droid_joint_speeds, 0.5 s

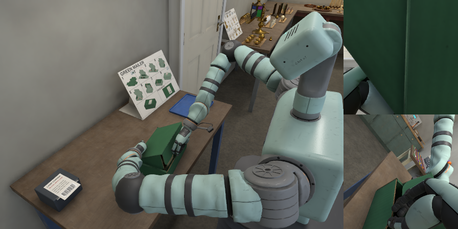R joints 101 52 -122 116 -21 -10 106, 421 -53 97, 16 15 -98, 17 97 18, 9, tips 13 28 104, 18 50 106, 4 51 106. L joints 78 37 -98 72 42 15 -11, 603 6 71, 64 -32 -70, 15 95 -29, 22, tips 13 -22 104, 18 -57 105, 4 -57 105. Torso joints 255. Base. Camera 105 578 804, 39 -71 -58, -88 -48 0

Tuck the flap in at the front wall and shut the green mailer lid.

[0.00, 0.00, 0.00, 0.00, 0.00, 0.00, 0.00, 0.88, 0.000, 0.000, 0.000, 0.000, 0.000, 0.000, -0.002, -0.002, -0.001, 0.08, 0.02, -0.03, 0.07, 0.05, -0.05, 0.10, 0.73, -0.003, -0.002, 0.000, -0.002, 0.001, 0.001, 0.000, 0.000, 0.000, 0.000, 0.000, 0.000, 0.000]
